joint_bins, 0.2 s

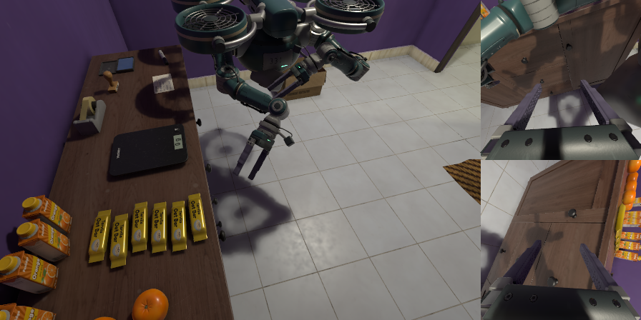R joints 87 14 -92 54 -144 89 15, 558 -250 732, 50 -62 -60, 21 -59 78, 80. L joints 63 34 -51 127 90 -67 163, 258 -58 795, -1 -82 -58, -98 12 -15, 80. Torso joints 275. Camera 993 -359 1343, -62 14 -77, 24 97 -2

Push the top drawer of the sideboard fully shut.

done
